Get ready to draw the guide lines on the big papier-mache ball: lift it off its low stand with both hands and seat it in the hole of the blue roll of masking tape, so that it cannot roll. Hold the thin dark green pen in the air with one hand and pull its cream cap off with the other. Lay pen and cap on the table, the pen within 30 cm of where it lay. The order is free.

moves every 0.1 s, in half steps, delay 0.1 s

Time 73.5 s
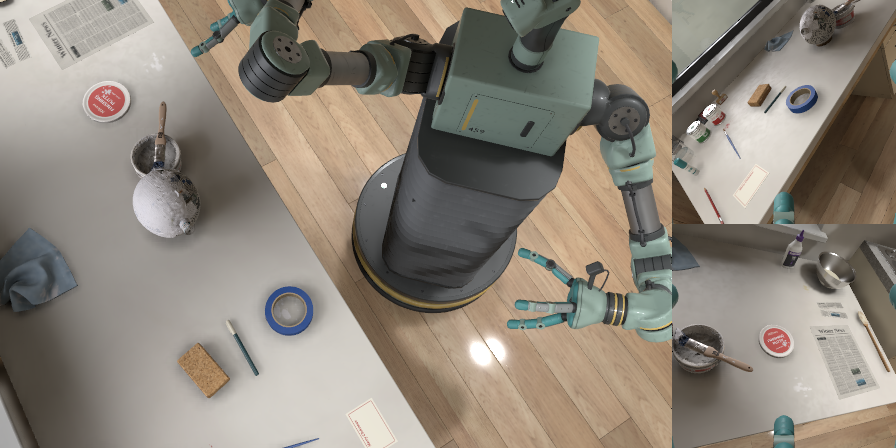C570 R440774456409540487491510599142t500418647i571541647m429541647e484728399 L599793320404519520520500598142t500582647i571459647m429459647e688832345

R501498502 L501498502
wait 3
R504496503
hold
hold
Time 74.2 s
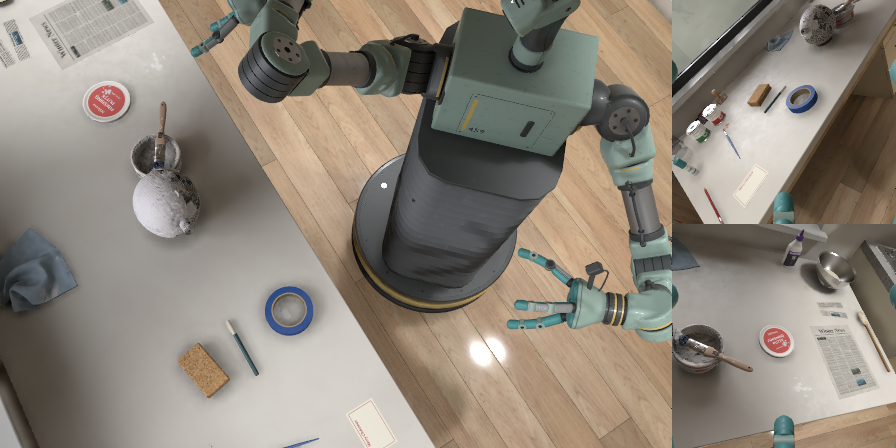C570 R440774456409540487491510599142t500418647i571541647m429541647e483728399 L599793320404519520520500598142t500582647i571459647m429459647e688832345

hold
hold
R500498500t500501500i499500500m501500500 Lt500499500i499500500m501501500
R498496492507494501500t500509500i492496500m508496500 Lt500491500i492505500m508505500
R496494482517488503500t500512500i490494500m510494500 Lt500488500i490506500m510506500
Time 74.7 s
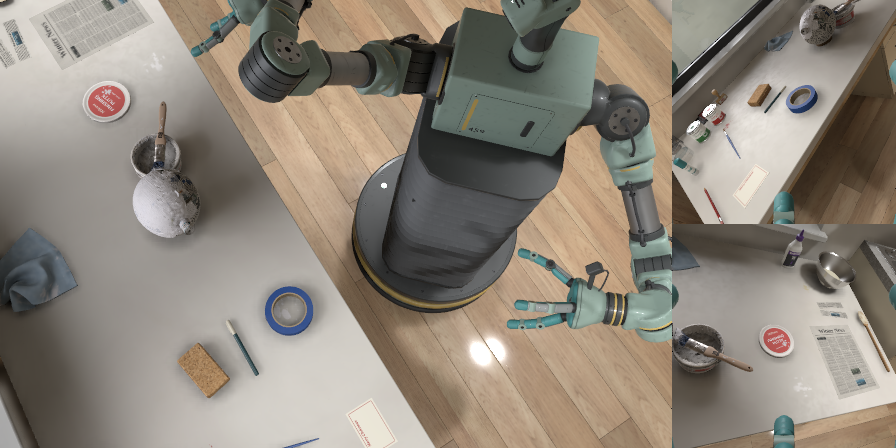C570 R440774456409540487491510599142t500419647i570541647m430541647e484728399 L599793320404519520520500598142t500581647i570459647m430460647e688832345

R492490470527480505500t500511500i491494500m509494500 Lt500489500i490506500m510505500
R490488462534476505500t500508499i491495499m509495499 Lt500492500i491505500m509505500
R488488457536472505500t500506500i491495500m509495500 Lt500494500i490506500m510505500
R486488453538472505500t500505500i491495500m509495500 Lt500495500i490506500m510506500
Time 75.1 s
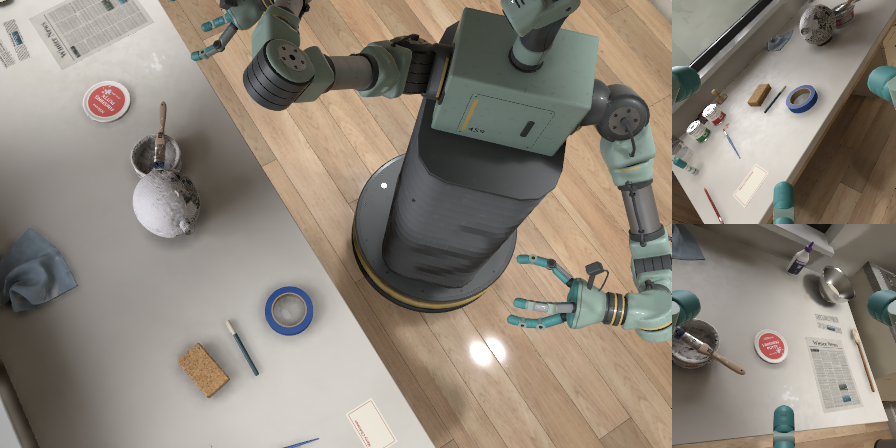C570 R439773452410540484481497598120t500432647i559534647m441534647e486728396 L599793320404519520520500598120t500568647i559466647m441466647e688832345

R486490453538472505500t500506500i490494500m510494500 Lt500495500i490505500m509506500
R487490451537472506500t500507500i490494500m510494500 Lt500493500i490506500m510506500
R489492450537470506500t500508500i490494500m510494500 Lt500492500i490506500m510506500
R489492450537470506500t500508500i490494498m510494498 Lt500492500i490506500m510506500
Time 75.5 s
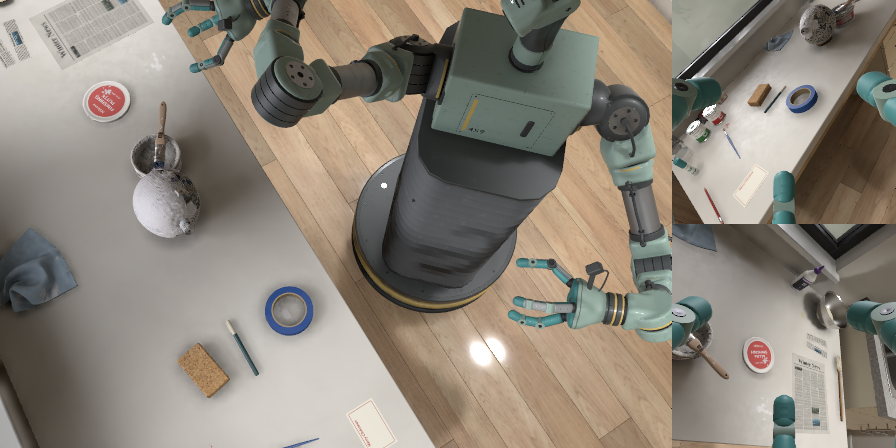C570 R436772443412542478466474590097t500439647i547527647m453527647e489730389 L599793320404519520520500598097t500561647i547473647m453473647e688832345

R490492449538470505500t500508500i491495496m509495496 Lt500492500i495503500m509505500
R489492445538470505500t500508500i496497499m504497499 Lt500491500i496502500m504502500
R489494436541468506500t500508500i497498498m503498498 Lt500491500i496502500m503502500
R487498428544464507500t500505498e536526446 Li499500500m501500500
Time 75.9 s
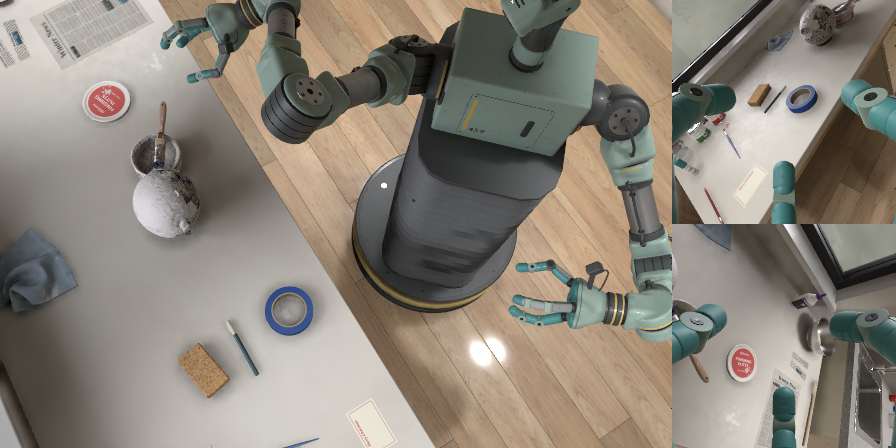C570 R434771434415544473452454575074t500449647i536521644m464521644e493732383 L599793320404519520520500598076t500551647i539478647m463479647e688832345

R488500421548460507500t500505500i491495497m509495497 Lt500495499i490506498m510506498
R489502419548458507500t500503500i500500499m500500499 Lt500497500i499501500m501500500
R491504415549458509500t500507499i495498499m505498499 Lt500493499i492505498m507504498
R492508412549458509500t500513497i490494497m510494497 Lt500497500i503498500m496498500
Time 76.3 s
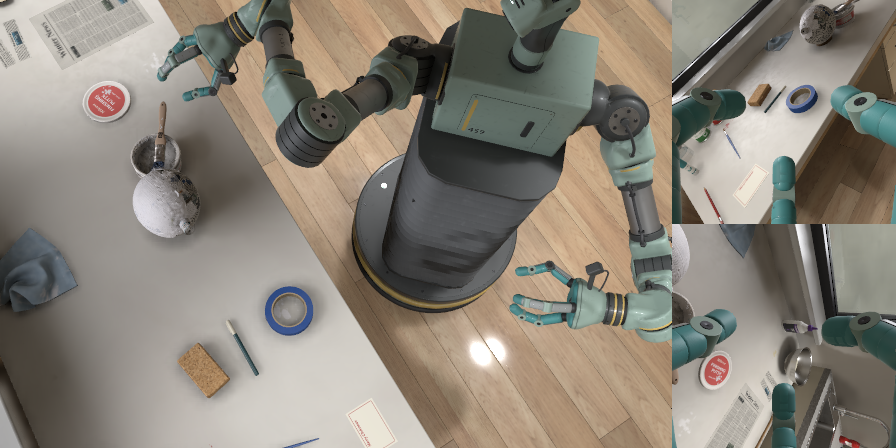C570 R431771418420550466440432542063t500456646i532518642m468518642e499736374 L599793320404519520520500598063t500543647i533481646m468481646e688832345

R494512411548456507500t500501500i501500500m500501500 Lt500499500i503498500m497498500
R493516410548456507500t500497498i506503501m494503501
R495520409546454508500
R498522410546454508500t500498498
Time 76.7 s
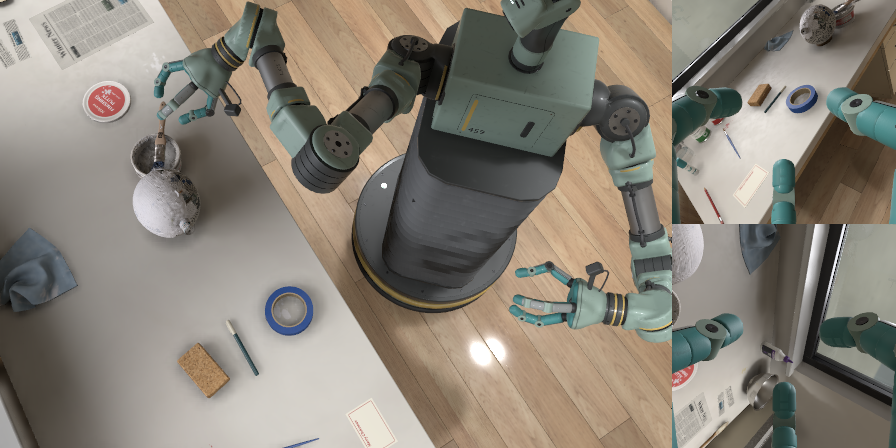C570 R430774402427557462437422505060t500460644i532518642m468519642e506743366 L599793320404519520520500598065t500541647i535480646m465480646e688832345

R501526408546454506500e542544459
R503530407544454507500e543546461
R504534404544454507500e542548463
R506540403544452507500
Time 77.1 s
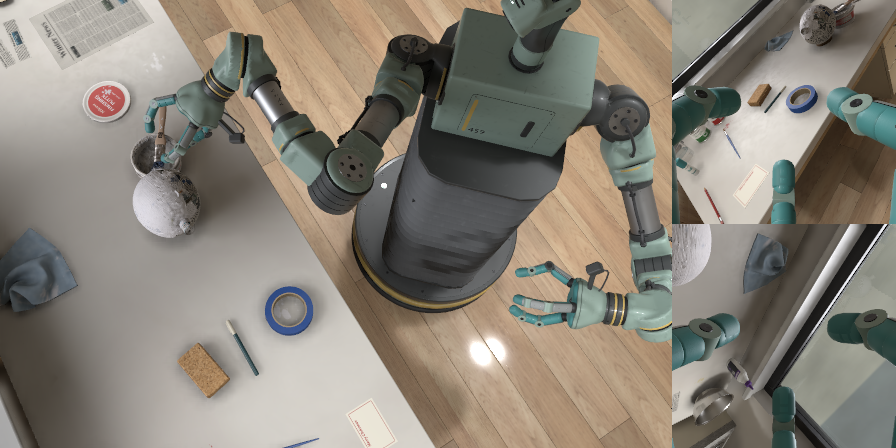C570 R430779386435565459445424466066t500459643i535520643m465520643e512750359 L599793320404519520520500598065t500541647i535480646m465480646e688831345

R508542404544452507500
R511546405543450505500
R514550406540450505500
R515554405540448505500
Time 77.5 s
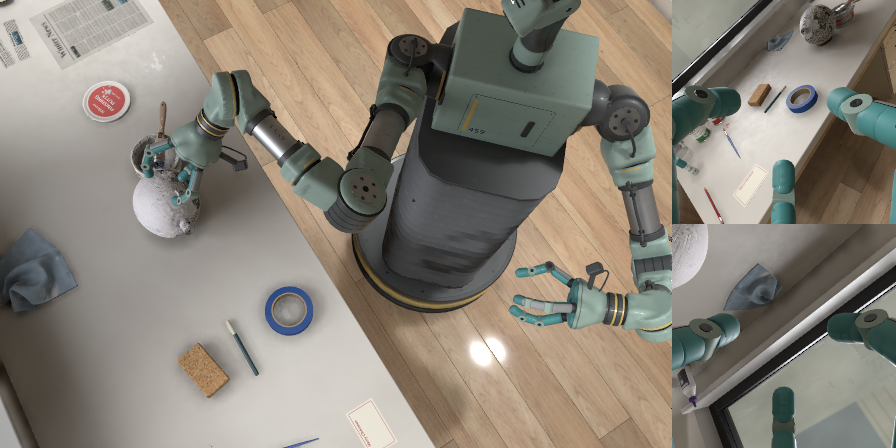C570 R432787369445573460462435434066t500459643i535520643m465520643e519759354 L599793320404519520520500598065t500541647i535480646m465480646e688831345

R518560406540448505500
R521564407538448504500
R523568408537448502500
R526570409537446502500
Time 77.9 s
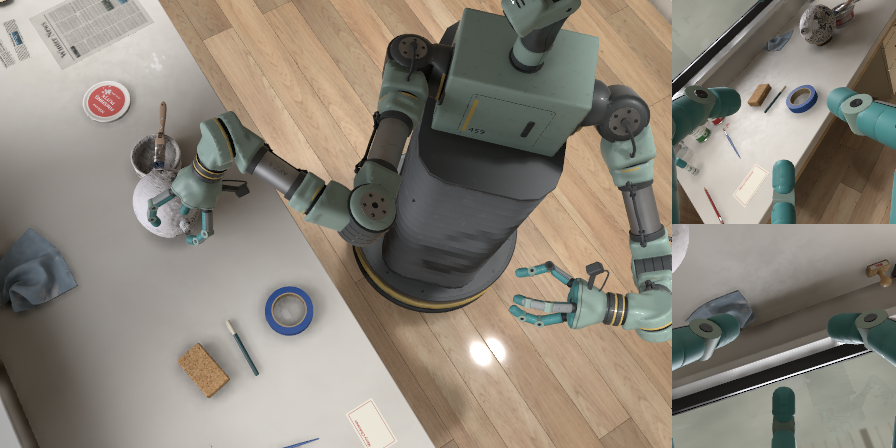C570 R435798352455581463488453412066t500459643i535520643m465520643e524767350 L599793320404519520520500598065t500541647i535480646m465480646e688831345

R530574412537446502500
R532578412536446500500
R534580416533446499500
R535584418533444499500e512540496
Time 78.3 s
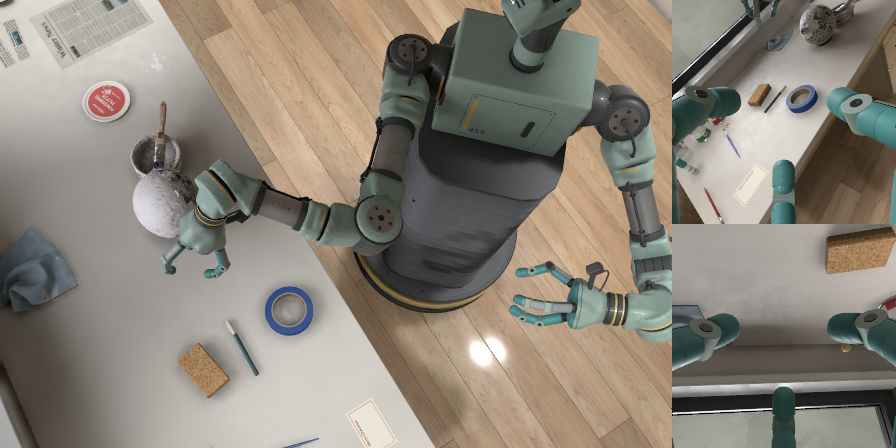C570 R440810338464588468514471405066t500459643i535520643m465520643e528776348 L599793320404519520520500598065t500541647i535480646m465480646e688831345

R539586420532442497500
R542588423531442496500
R546590426529442495500
R548594429528442493500
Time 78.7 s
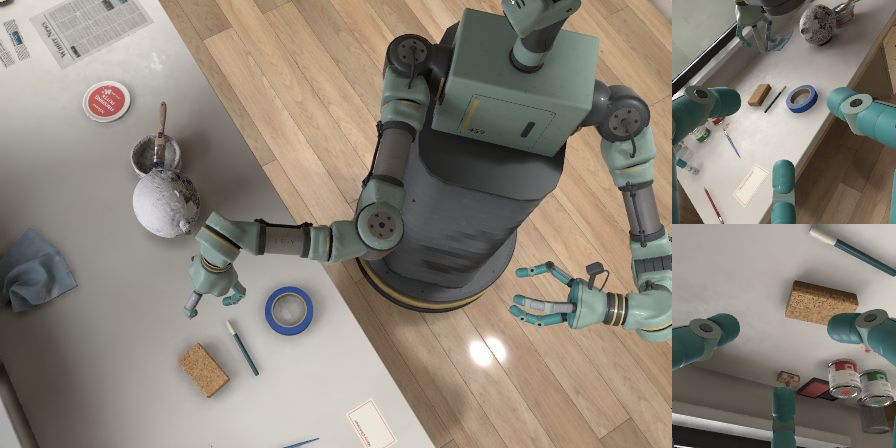C570 R448828323477595477549491413066t500459643i535520643m465520643e530782348 L599793320404519520520500598065t500541647i535480646m465480646e688831345

R551596432528442493500
R551594437527444491500
R550588444524448490500
R546578453521454492500
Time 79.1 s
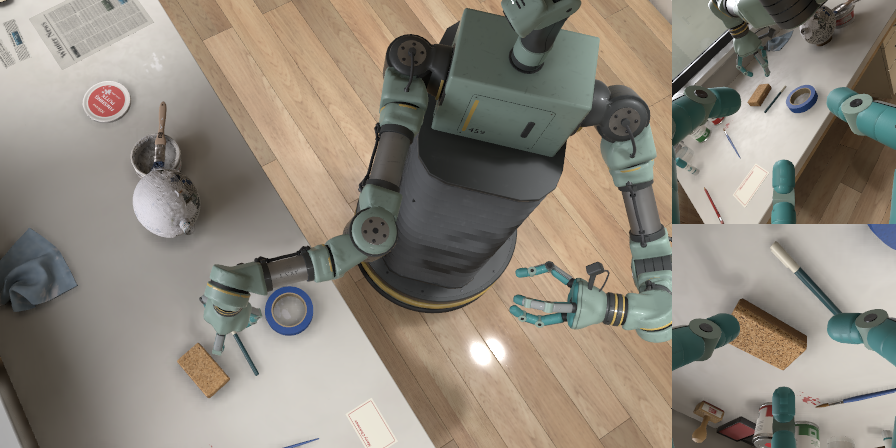C570 R456842312486598486573501432066t500459643i535520643m465520643e528789349 L599793320404519520520500598065t500541647i535480646m465480646e688831345

R539564465514462493500
R531550473511468495500
R520528486507480496500
hold
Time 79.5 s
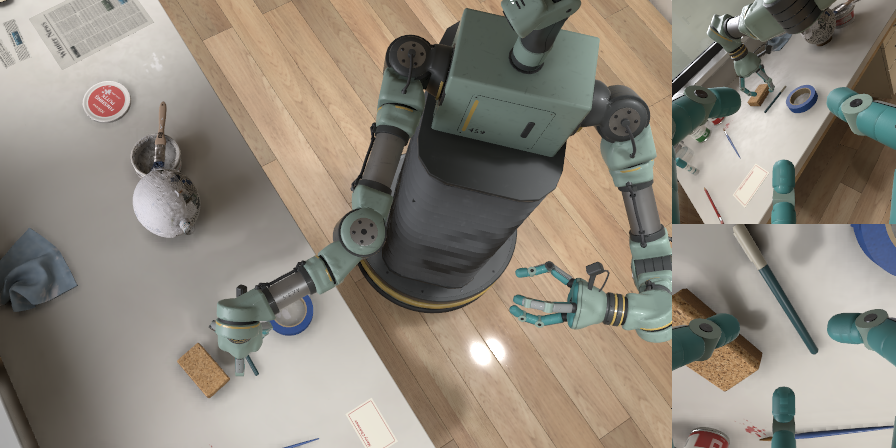C570 R463856304493600495589504454066t500459643i535520643m465520643e523794351 L599793320404519520520500598065t500541647i535480646m465480646e688831345

R504500500
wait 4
R500496504 L500496504
R499494507 L500494504
hold
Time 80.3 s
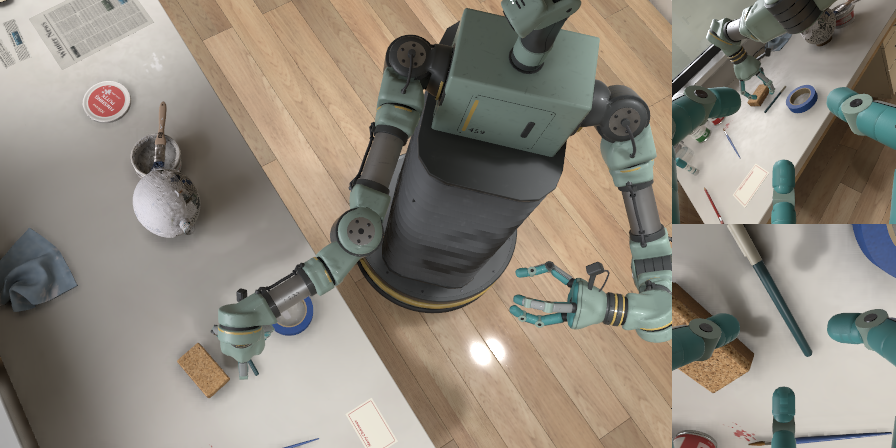C570 R464857304494600496590504456066t500459643i535520643m465520643e522795351 L599793320404519520520500598065t500541647i535480646m465480646e688831345

hold
hold
R498520501499502498500t500502498i497499496m503499496
R496544500499504498500t500507494i490494490m510494490
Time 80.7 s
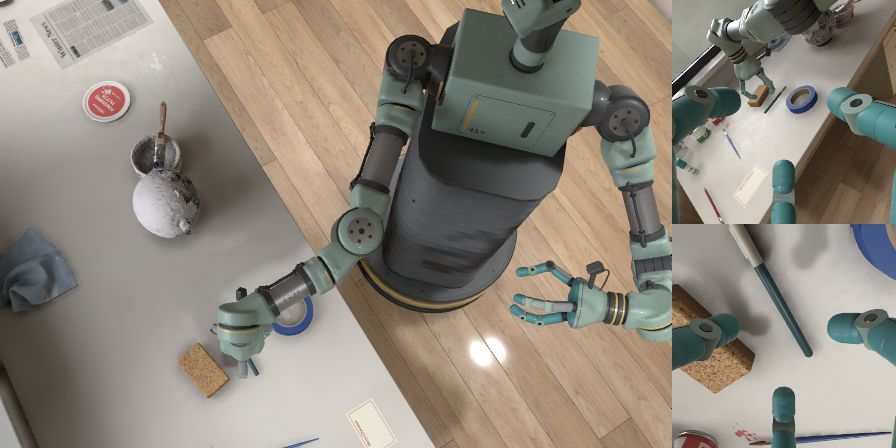C570 R464857304494600496590504456065t500459643i535520643m465520643e522795351 L599792321404519520520500598065t500541647i535480646m465480646e688831345

R492568502500506500500t500513490i490494491m510494491
R492574502i491495494m509495494
R495566503498504501500i498499498m502499498
R497552504t500502499i497499499m503499499
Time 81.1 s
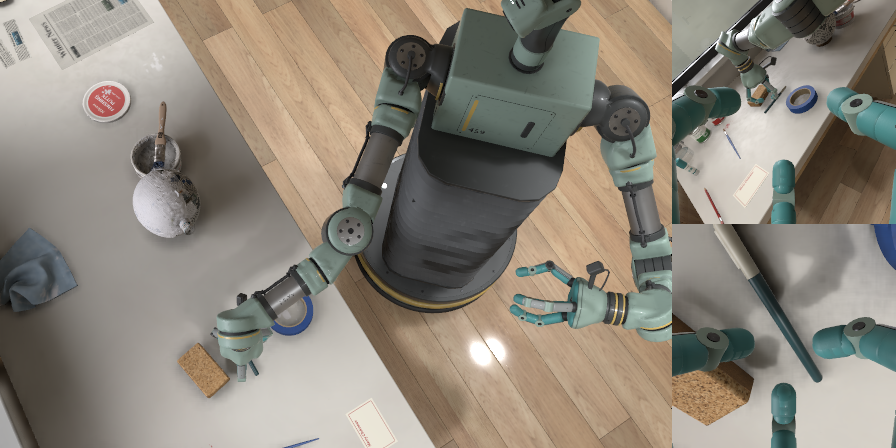C570 R463866304494600497588504453042t500471634i525514634m475514634e518799354 L599792320404519520520500598065t500541647i535480646m465480646e688831345

R500534504t500500501i498499499m502499499
R502522504t500496503i492496496m508496496
R502510504t500497502i499499500m501499500
Rt500503499
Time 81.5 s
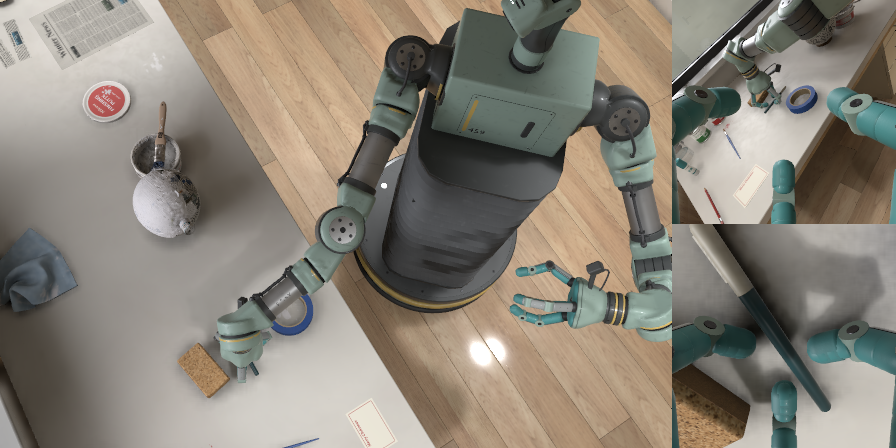C570 R462875303494600496588503452035t500471635i520512631m480512631e514803356 L599792321404519520520500598065t500541647i535480646m465480646e688831345

Rt500504498
Rt500504498i502501501
hold
Rt500505500i497499501m504498500
Rt500505500i497498501
